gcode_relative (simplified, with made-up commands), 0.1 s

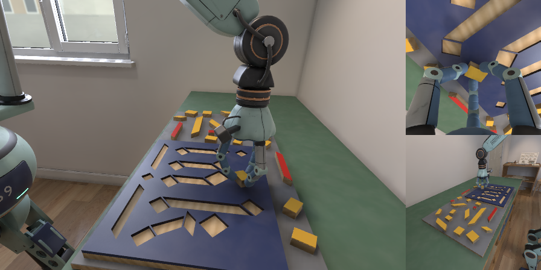R 577 92 62, 1 -7 -100, -51 86 -7, 25, tips 0 -19 146, 18 10 146, -18 10 147. Base. Camera 558 -284 324, -16 89 -43, 98 19 2

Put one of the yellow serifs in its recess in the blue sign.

G91 G1 X-11.5 Y18.5 Z-0.9 A-0.3 B0.8 C4.3 S9.6
